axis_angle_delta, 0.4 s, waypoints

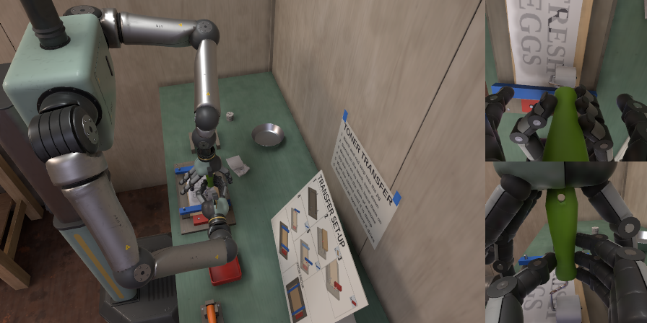R 362 -40 123, 0 100 5, 100 0 1, 16, tips 0 -18 144, 23 16 146, 0 15 146, -23 16 146. L 362 -37 113, 0 -1 -100, 100 3 0, 120, tips 0 69 145, 23 -102 129, 0 -68 146, -23 -103 129. Base. Camera 343 -834 1108, 11 66 -74, 98 -20 -2

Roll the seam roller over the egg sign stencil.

right position: 0.2 -0.7 -0.3; rotation: -0.40 -0.31 -0.86 0.7; gripper: 0.1; thumb: 0.0 2.7 -1.3; index: 0.0 -1.6 -0.6; middle: 0.0 -1.2 -0.4; ring: 0.0 -1.6 -0.7
left position: 0.0 -0.4 -0.8; rotation: 0.18 0.77 -0.61 0.9; gripper: 12.0; thumb: 0.0 0.0 0.1; index: 0.0 0.1 0.0; middle: 0.0 0.0 0.0; ring: 0.0 0.0 0.0
base: 0.0 0.0 0.0
